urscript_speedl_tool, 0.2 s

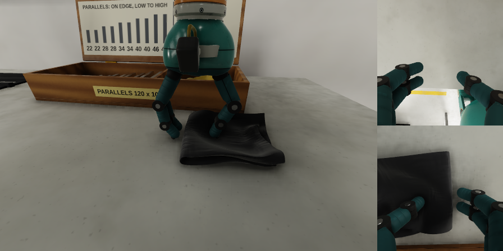R 11 131 220, -1 100 0, -99 -1 13, 47, tips 0 -32 145, 12 32 146, -12 32 146. L -274 -34 176, 1 100 1, 99 -1 -13, 49, tips 0 33 145, 12 -32 147, -12 -33 146. Base. Head 8 30. Camera 152, 0 50 87, 100 0 0

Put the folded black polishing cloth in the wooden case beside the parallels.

speedl(in_tool([0.001, 0.012, 0.000, 0.00, 0.00, 0.00]), a=5) # right
rq_move(161) # right
set_thumb([0.000, 0.006, -0.003]) # right
set_index([0.000, -0.007, -0.001]) # right
set_middle([0.000, -0.006, -0.001]) # right
speedl(in_tool([0.000, 0.000, 0.000, 0.00, 0.00, 0.00]), a=5) # left
rq_move(155) # left
set_thumb([0.000, 0.000, 0.000]) # left
set_index([0.000, 0.000, 0.000]) # left
set_middle([0.000, 0.000, 0.000]) # left
set_base([0.000, 0.000, 0.00])
set_head([0.00, 0.00])
